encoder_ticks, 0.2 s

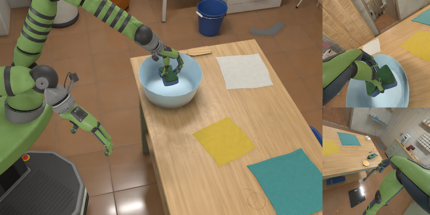R joints -45 26 -7 82 -40 59 50, 604 42 375, 0 0 -100, 100 0 0, 118, tips 15 -28 141, 23 110 144, 6 110 144. L joints 18 11 -8 103 -58 33 62, 562 593 184, 0 0 -100, -62 -78 0, 42, tips 15 -11 146, 23 -68 144, 7 -69 145. Torso joints 453. Camera 1112 -374 1285, -33 55 -77, 85 53 1
1531,2343,1971,2983,1589,2718,2622,118,15,-28,141,23,110,144,6,110,144,2255,2168,1953,3222,1391,2421,2757,42,15,-11,146,23,-68,144,7,-69,145,453

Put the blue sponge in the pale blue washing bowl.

1531,2343,1971,2982,1589,2718,2622,118,15,-28,141,23,110,144,6,110,144,2311,2165,1926,3238,1413,2349,2697,27,15,-15,146,23,-64,143,6,-65,143,453
